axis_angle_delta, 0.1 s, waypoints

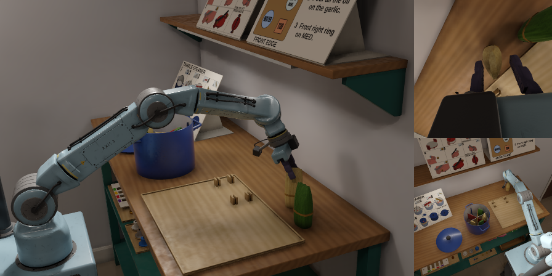R 792 -119 121, 33 -28 -90, -64 -77 0, 43. Camera 129 -1221 706, 31 88 -35, 93 -35 -5

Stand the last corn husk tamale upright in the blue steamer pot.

position: 0.3 -0.7 -1.4
